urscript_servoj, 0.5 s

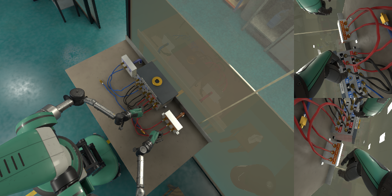R joints 103 56 -120 110 16 -41 26, 601 -225 180, 67 -47 -58, 58 82 1, 7, tips 15 31 124, 15 63 126, 6 44 74, -10 40 66, -22 39 59. L joints 62 24 -72 98 5 -74 5, 596 43 180, 60 54 -58, -67 74 0, 7, tips 15 -31 124, 15 -62 126, 6 -44 74, -10 -40 66, -21 -39 59. Torso joints 334. Base. Camera 336 -236 1354, 28 24 -93, 81 -58 9
servoj([1.8042, 0.9726, -2.0910, 1.9134, 0.2788, -0.7156, 0.4456]) # right
rq_move(237) # right
set_thumb([0.015, 0.031, 0.124]) # right
set_index([0.015, 0.063, 0.126]) # right
set_middle([0.006, 0.044, 0.074]) # right
set_ring([-0.010, 0.040, 0.066]) # right
set_little([-0.022, 0.039, 0.059]) # right
servoj([1.0875, 0.4208, -1.2585, 1.7187, 0.0914, -1.2907, 0.0943]) # left
rq_move(237) # left
set_thumb([0.015, -0.031, 0.124]) # left
set_index([0.015, -0.062, 0.126]) # left
set_middle([0.006, -0.044, 0.074]) # left
set_ring([-0.010, -0.040, 0.066]) # left
set_little([-0.021, -0.039, 0.059]) # left
set_torso([0.334])
set_base([0.000, 0.000, 0.0000])

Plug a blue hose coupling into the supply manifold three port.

servoj([1.8037, 0.9721, -2.0912, 1.9114, 0.2790, -0.7143, 0.4456]) # right
rq_move(236) # right
set_thumb([0.015, 0.031, 0.125]) # right
set_index([0.015, 0.063, 0.125]) # right
set_little([-0.021, 0.040, 0.059]) # right
servoj([1.0877, 0.4196, -1.2587, 1.7166, 0.0916, -1.2896, 0.0939]) # left
rq_move(238) # left
set_ring([-0.010, -0.040, 0.065]) # left
set_base([-0.031, 0.109, 0.0000])
